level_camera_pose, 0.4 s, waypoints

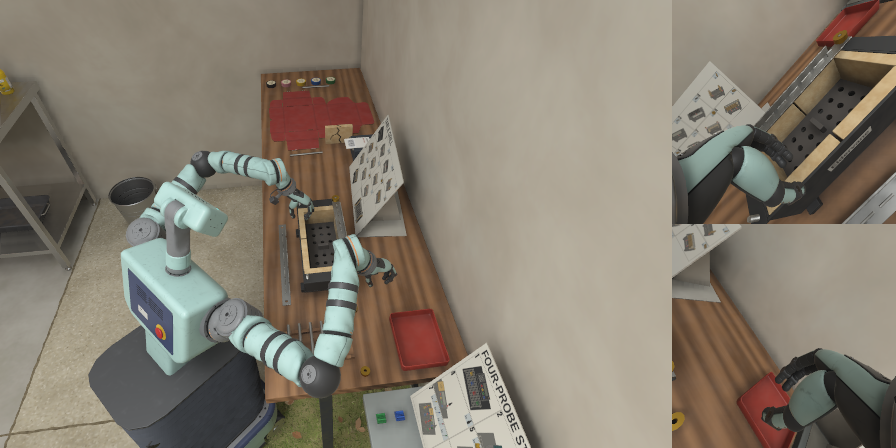R 116 948 701, 0 100 0, 94 0 34, 31, tips 13 18 105, 20 61 105, 5 61 105. L -126 1014 1027, -16 99 -2, -98 -16 -13, 28, tips 13 -19 105, 20 -60 106, 6 -60 105. Base. Camera 2026, 0 72 70, 100 0 0
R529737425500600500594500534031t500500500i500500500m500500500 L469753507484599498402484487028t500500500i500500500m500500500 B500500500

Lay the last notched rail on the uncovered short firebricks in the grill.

R504742434500600500596500529015t500509500i500491500m500493500 L445751524489599499401489487029
